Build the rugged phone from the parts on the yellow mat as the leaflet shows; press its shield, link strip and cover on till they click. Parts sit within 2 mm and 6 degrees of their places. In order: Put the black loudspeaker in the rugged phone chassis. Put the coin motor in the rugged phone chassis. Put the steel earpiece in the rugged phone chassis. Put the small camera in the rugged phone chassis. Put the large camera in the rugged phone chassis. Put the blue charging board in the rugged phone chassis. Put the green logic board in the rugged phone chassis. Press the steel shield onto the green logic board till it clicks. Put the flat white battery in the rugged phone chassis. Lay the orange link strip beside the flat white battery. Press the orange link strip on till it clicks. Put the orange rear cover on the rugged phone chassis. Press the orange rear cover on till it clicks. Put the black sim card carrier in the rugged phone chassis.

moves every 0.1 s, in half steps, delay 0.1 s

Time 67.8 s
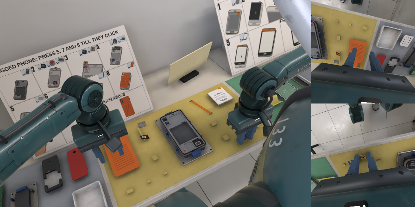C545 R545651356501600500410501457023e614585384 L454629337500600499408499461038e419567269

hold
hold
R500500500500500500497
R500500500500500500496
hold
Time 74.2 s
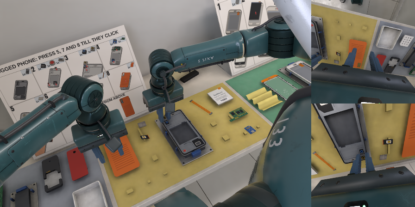C545 R487645377495600502410496457014e565583380 L454629337500600499408499461038e419567269

R502502501
hold
R501500498
hold
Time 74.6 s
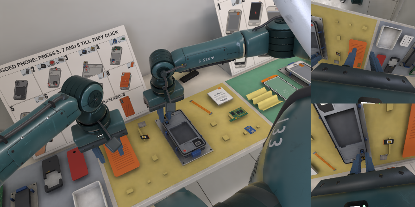C545 R487645377494600502410496457014e565583380 L454629337500600499408499461038e419567269

hold
R502500501
hold
R501500498
hold
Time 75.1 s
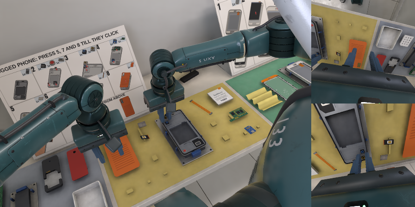C545 R488645377494600502410496457014e566583380 L454629337500600499408499461038e419567269

hold
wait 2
R498502499
hold
R498500499
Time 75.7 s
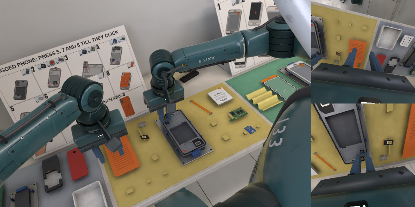C545 R487645377495600502410496457014e565583380 L454629337500600499408499461038e419567269

R497500501
R497500503
hold
hold
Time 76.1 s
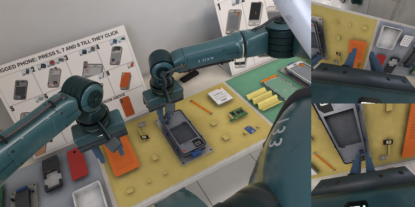C545 R487645377494600502410496457014e565583380 L454629337500600499408499461038e419567269

hold
R500502500
hold
R501502498
hold
R503502499
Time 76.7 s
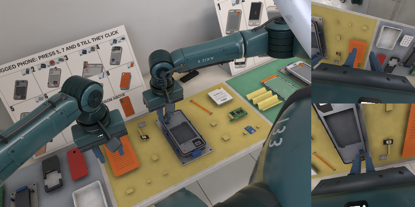C545 R487645377494600502410496457014e565583380 L454629337500600499408499461038e419567269

R503502499
hold
R503500499
hold
hold
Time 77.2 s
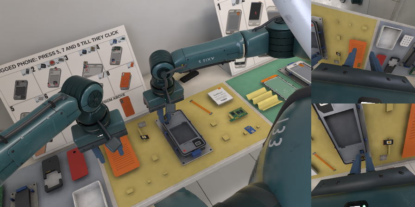C545 R487646377494600503410496457014e565584380 L454629337500600499408499461038e419567269

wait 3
R501500498499500497500
hold
R501500498498500495500
R501498498
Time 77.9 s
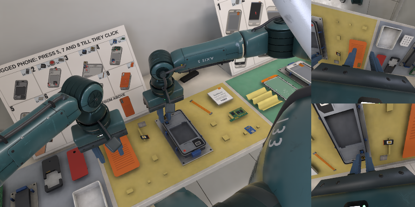C545 R487646377496600502410497457014e564583379 L454629337500600499408499461038e419567269

R501498498497500497500
R501498498497500497500
R500500500499500497500
hold
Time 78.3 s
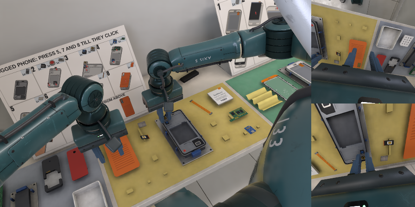C545 R487645377498600500410499457014e564583379 L454629337500600499408499461038e419567269

R499500502
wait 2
R500500500500500500514
R500500500500500500505
hold
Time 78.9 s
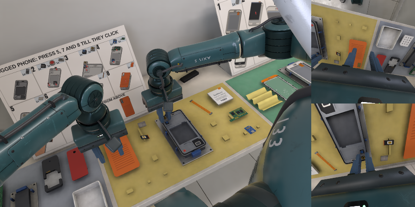C545 R487645377499600500410499457018e563583379 L454629337500600499408499461038e419567269

hold
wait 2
R500494500
R503488499
R509488499
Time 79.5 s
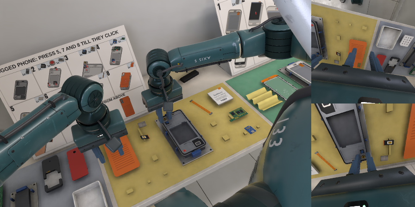C545 R487645377499600500410499457019e563583379 L454629337500600499408499461038e419567269

R518490496
R530490494
R543490493500498500500
R559494490
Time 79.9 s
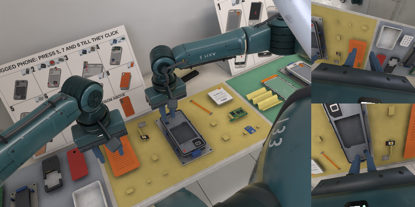C545 R492642376498600500410499457019e570582382 L454629337500600499408499461038e419567269

R573498488499498497500
R578502486499498497500
R580502487499496497497
R584502486499496497496
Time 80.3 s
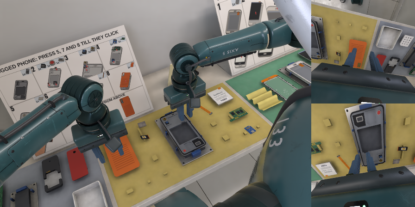C545 R508642373499600500411499455019e585581386 L454629337500600499408499461038e419567269

R587504483
R587506479500498500500
R585506478
R586504481499498497500
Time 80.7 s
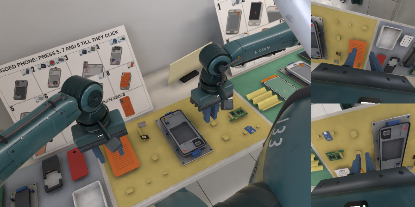C545 R525642370499600501412499453015e598581387 L454629337500600499408500461038e419567269

R585500484499496497500
R581502483
R573504482499498497500
R556512487499498497500
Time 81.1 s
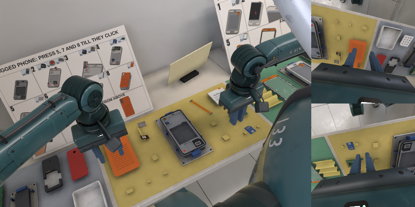C545 R545643365500600500413500452015e620580383 L454629337500600499408499461038e419567269

R541518494
R523522496
R511524498
R504520500
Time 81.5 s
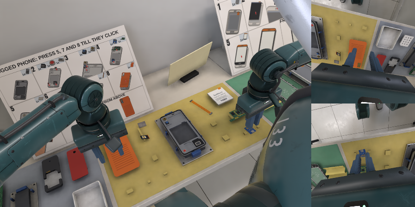C545 R553647364500600500413500451015e625581381 L454629337500600499408499461038e419567269

R501512503
R499508502
R498506499
R498504499
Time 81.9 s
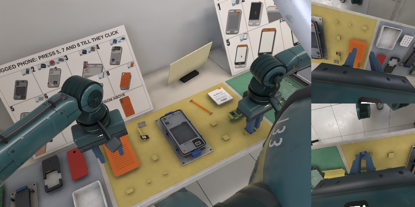C545 R553649364501600500413500451015e625582381 L454629337500600499408499461038e419567269

R500502500
hold
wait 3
R500502500
R500504500
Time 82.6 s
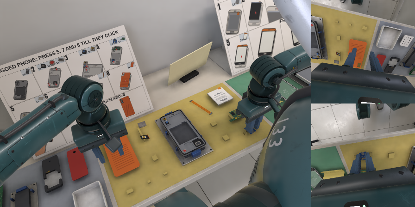C545 R553650364501600500413500451015e625582381 L454629337500600499408499461038e419567269

R500504500
R499504502
R499506502
hold
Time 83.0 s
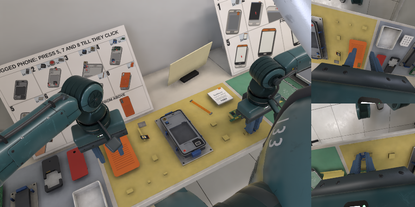C545 R553651364501600500413500451015e625583381 L454629337500600499408499461038e419567269

R500504500
hold
R501504498
hold
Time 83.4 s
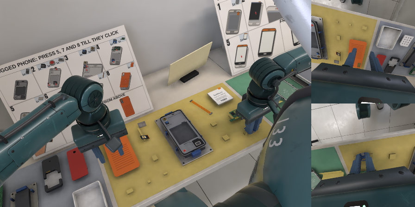C545 R553652364501600500413501451015e625583381 L454629337500600499408499461038e419567269

R499502497
hold
hold
R500502500
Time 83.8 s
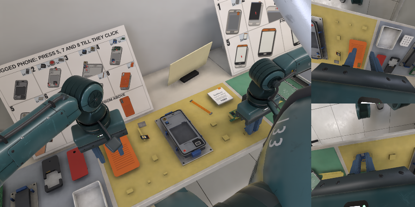C545 R553652364501600500413501451015e625583381 L454629337500600499408499461038e419567269

hold
R500502500500500500497
hold
R500502500500500500497
hold
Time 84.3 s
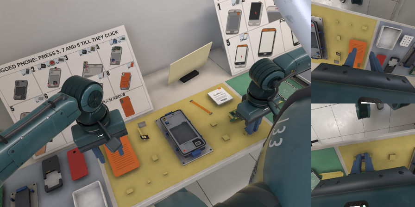C545 R553652364500600500413500451009e625583381 L454629337500600499408499461038e419567269

R502502501500500500497
hold
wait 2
R502500501
R502498501
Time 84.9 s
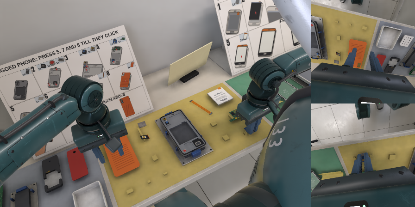C545 R553652364500600500413500451008e625583381 L454629337500600499408499461038e419567269

R499494502
R497492501
R497492501
R499490502
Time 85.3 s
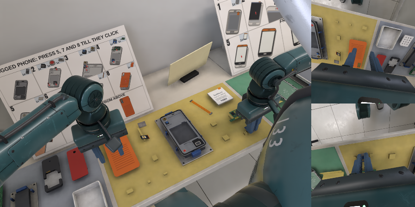C545 R553651364501600500413500451008e625583381 L454629337500600499408499461038e419567269

R502490501
R502492501
R500494500
R500496500e499490502
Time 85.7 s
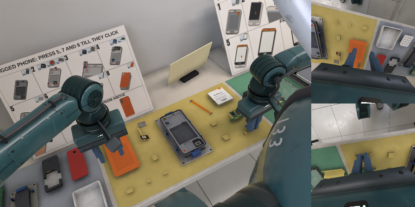C545 R553649364500600500413500451008e625582381 L454629337500600499408499461038e419567269

hold
hold
hold
hold
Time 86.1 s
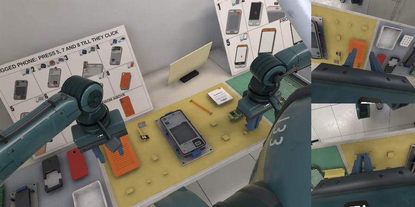C545 R553649364500600500413500451008e625581381 L454629337500600499408499461038e419567269

R496488499
R490476498
R480470497
R469470493
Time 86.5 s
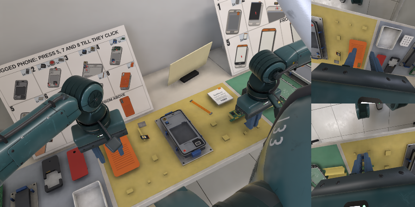C545 R551645364500600500413500451008e624580382 L454629337500600499408499461038e419567269

R452474486500502500500
R436480478499504502500
R424490474
R419498472501502503500
